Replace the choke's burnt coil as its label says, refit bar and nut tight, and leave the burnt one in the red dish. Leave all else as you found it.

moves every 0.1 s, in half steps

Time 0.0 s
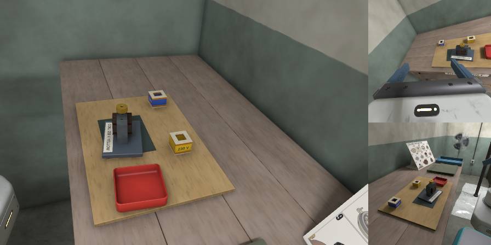C533 R406544390562543566560528425110e418495276

hold
R512502500498500504500
R529508500496502508500
R553514501494504513500
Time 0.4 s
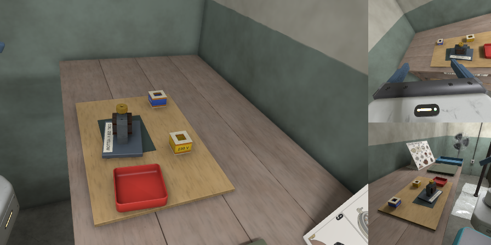C533 R411545391561547564558529424110e416496273

R570520502490504518500
R581522499487504520500
R585524502488506522500
R588526502488508522500
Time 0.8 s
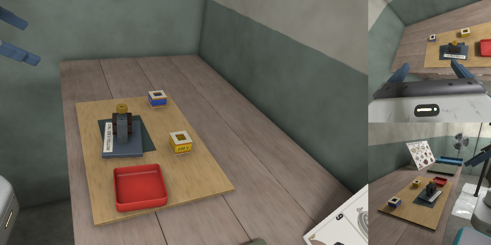C533 R428551391555561557550531419110e395497266

R592530502488508522500
R598534503488508522500
R601536501488508522500
R599540502489508519500
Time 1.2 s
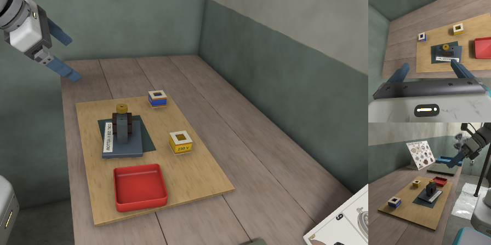C533 R449558391547574548540531414110e378491282

R597544501490508518500
R592546502489508517500
R579542501492508513500
R563538502495508511500
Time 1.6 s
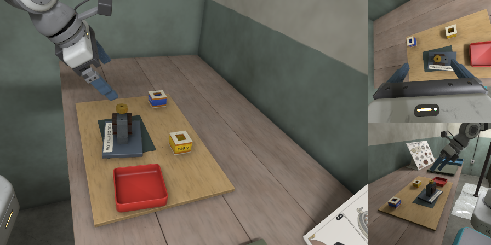C533 R467567392540582541531530410110e384486302

R545528499496506508500
R531520499
R514508500
R503502501500502500500
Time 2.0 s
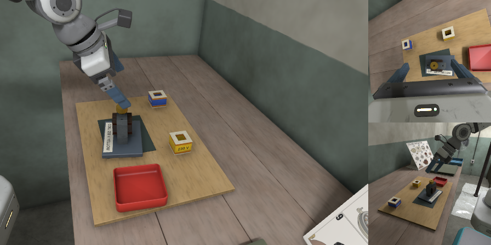C533 R473571392538584538529529409110e389485309

hold
R500500500500500500500
hold
hold
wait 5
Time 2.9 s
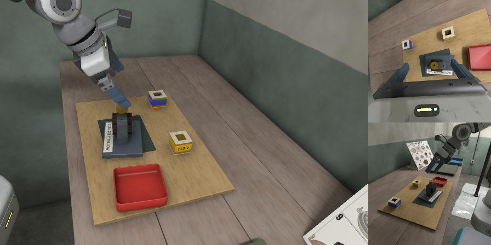C533 R473571392539584538528529408110e390485309

R498504501496510512460
R498510501492520524460
R499514503490522528460
R498514501489524527500
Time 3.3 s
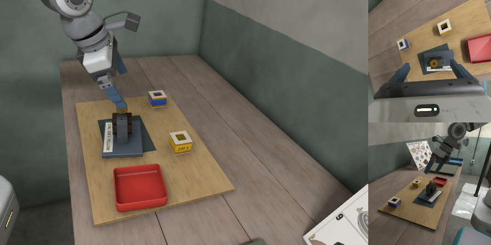C533 R472573392530590530513527405101e394484313

R498514501489524527460
R498516501486524526460
R498516501485526524461
R498518501485526524500
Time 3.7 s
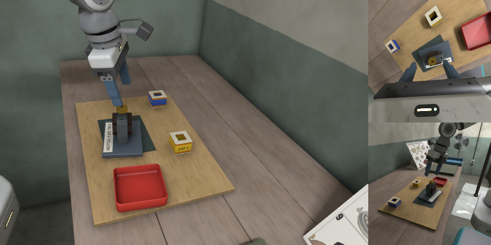C533 R472576392517597516490518402065e401485321

R497522499485526522500
R497526499485524522500
R496530498486522519500
R499532498487516513500
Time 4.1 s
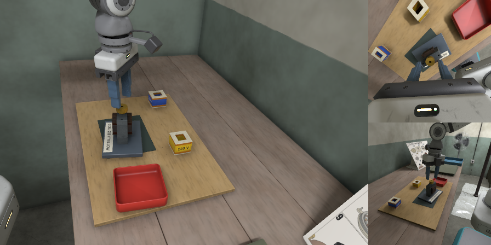C533 R471581392503600503471504404044e409487329

R499532498493508507500
R498526501498510501500
R500514500500546500500
R500504500500586500500
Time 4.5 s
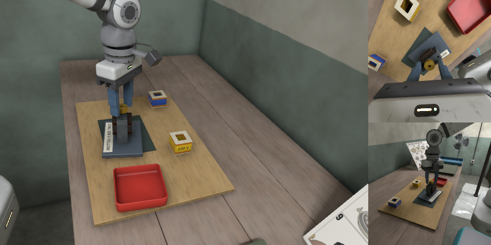C533 R471587392500600500461500408044e413488332

R500502500500606500500
R499500498500610500500
R500500500500610500500
R500498500500610500500
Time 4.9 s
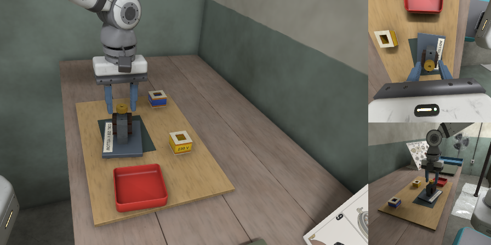C533 R471587392500600500408499462044e413488332

R500500500500610500500
R500500500500610500500
R500500500500610500500
R500498500500610500500
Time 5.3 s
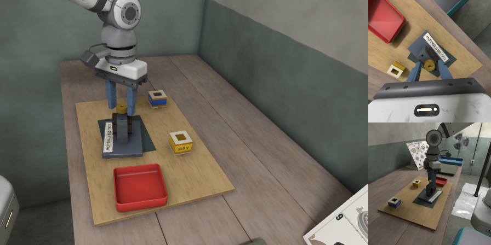C533 R471587392500600500414500551044e413488333

R500498500500610500500
R500500500502610499500
R500500500502610499500
R499500498500610500500
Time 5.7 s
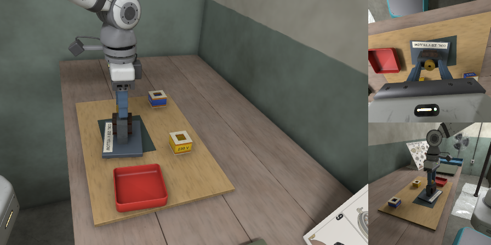C533 R471587392500600500479500598044e412488332

R500500500501610502500
R500500500501610502500
R500500500500610500500
R500500500500610500500
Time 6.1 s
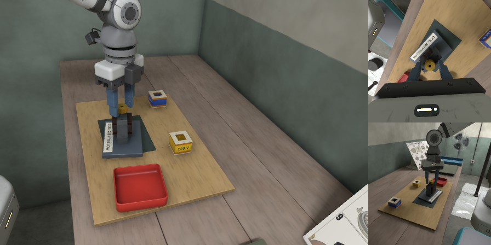C533 R471587392500600500558500581044e413488332

R500500500500610500500
R500500500500610500500
R500500500500608500500
R500498500500608500500
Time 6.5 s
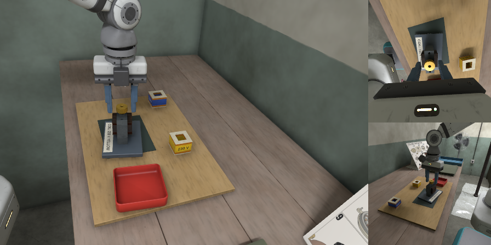C533 R471587392500600500597500523044e413488332

R500498500500610500500
R500500500500604500500
R500500500500564500500
R500500500500522500500
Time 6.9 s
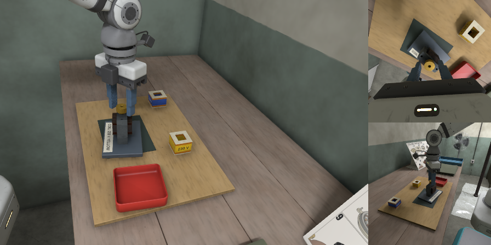C533 R471587392499600500586500450044e413488332

hold
R500500500500500500460
R500500500500500500460
R500500500500500500460
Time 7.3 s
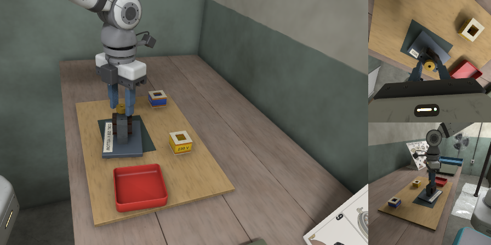C533 R471587392499600500584500446034e413488332

R500500500500500500465
hold
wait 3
R500504500
R500508500500494500500
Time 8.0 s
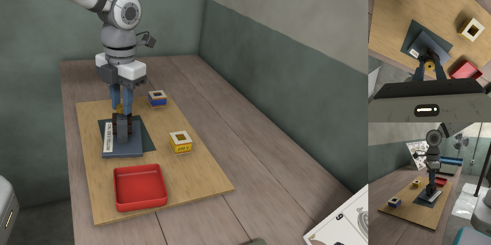C533 R471587392499600500584500446026e413488333

R500508500500470500500
R500508500500442500500
R500508500500416500500
R500508500500396500500
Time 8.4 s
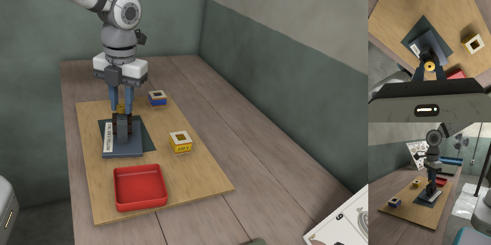C533 R471587392499600500598501482026e413488333

R500508500500388500500
R500508500500388500500
R500508500500388500500
R500508500500386500500
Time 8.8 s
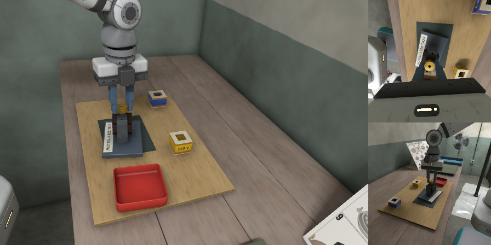C533 R471587392499600500580501560026e413488333

R500508500500386500500
R500508500500388500500
R499506498500388500500
R499506498500386500500
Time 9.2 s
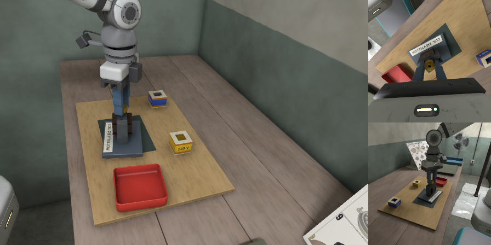C533 R471587392500600500509500600026e413488333

R499506498500386500500
R499506498500388500500
R499506498500388500500
R499506498500388500500
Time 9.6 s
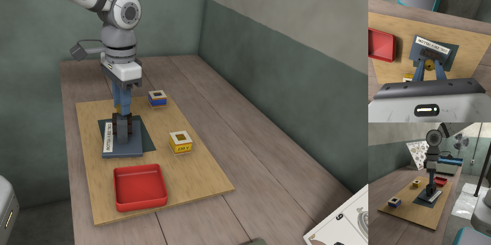C533 R471587392500600500432500573026e413488332

R499506498500386500500
R499506498500386500500
R499506498500388500500
R499504498500388500500
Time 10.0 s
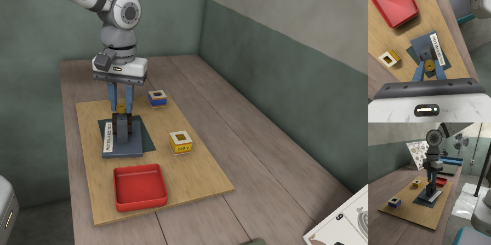C533 R471587392500600500400500498026e413488332

R499504498500386500500
R499504498500386500500
R500504500500388500500
R500504500500388500500
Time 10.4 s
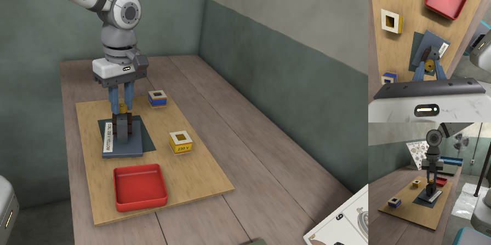C533 R471587392500600500434500425026e413488332

R500504500500388500500
R500504500500388500500
R500504500500386500500
R500502500500394500510
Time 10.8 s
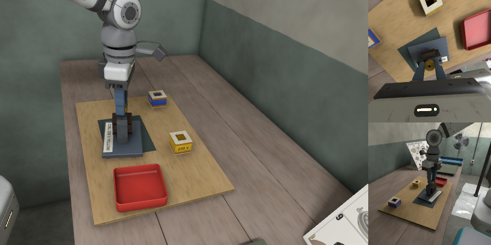C533 R471587392499600500501500400026e413488332

R500502500500434500507
R500504500500476500500
hold
hold
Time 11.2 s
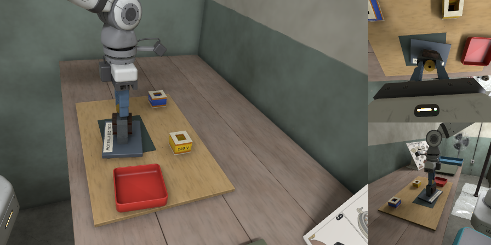C533 R471587392499600500540500408033e413488333

R499498498
hold
hold
hold
R500500500500544500500
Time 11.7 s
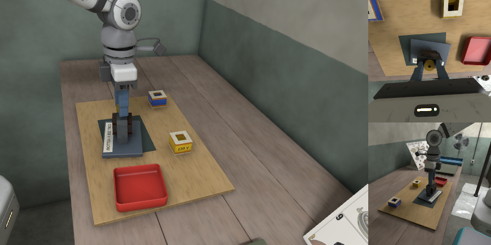C533 R471587392499600500540500408033e413488332

R500500500500590500500
R500500500500606500500
R500500500500608500500
R500500500500608500500
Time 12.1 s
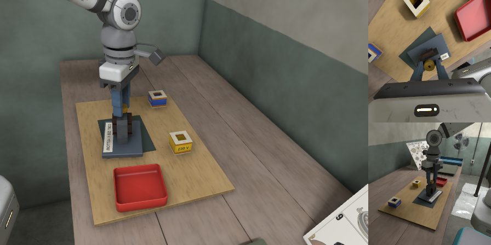C533 R471587392499600500469500405033e413488332

R500500500500608500500
R500500500500608500500
R500500500500610500500
R500500500500610500500
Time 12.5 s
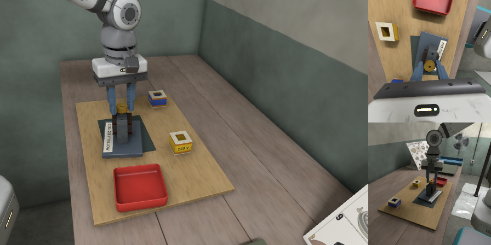C533 R471587392500600500409500458033e413488332

R500500500500608500500
R500500500500608500500
R500500500500608500500
R500500500500608500500
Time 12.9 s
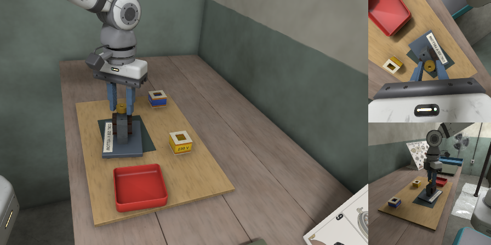C533 R471587392500600500407500537033e413488332

R500500500500608500500
R500500500501608502500
R501500502501608502500
R500500500500608500500
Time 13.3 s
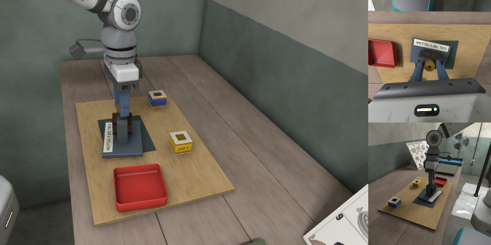C533 R471587392499600500462500593033e413488333

R498500501500608500500
R498500501500610500500
R500500500500610500500
R500500500500608500500
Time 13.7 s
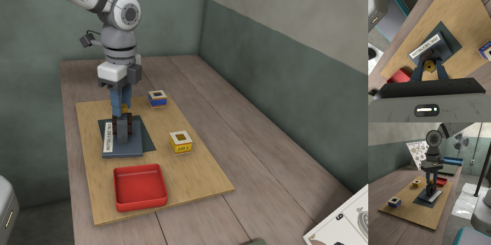C533 R471587392499600500542500591033e413488333

R500500500502608499500
R500500500502608499500
R500500500500608500500
R500500500500608500500
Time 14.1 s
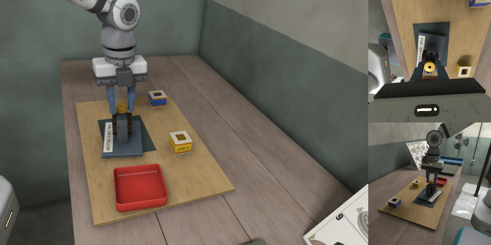C533 R471587392500600500591500542033e413488333

R500500500500608500500
R500500500500608500500
R500500500500602500500
R500500500500564500500
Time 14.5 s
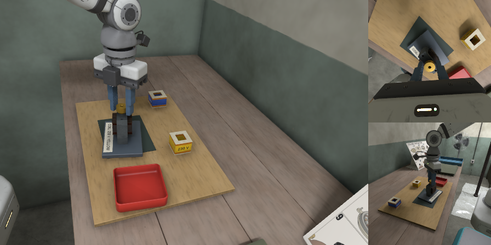C533 R471588392500600500593500463033e413488333

hold
hold
R500500500502500499467
hold
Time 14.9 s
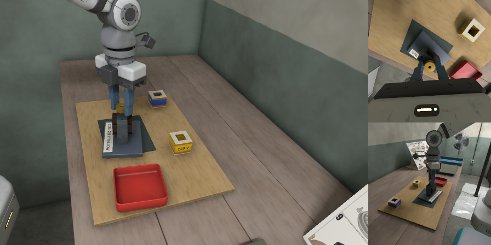C533 R471588392500600500584500446033e413488333

R500500500500500500500
R500500500
hold
hold
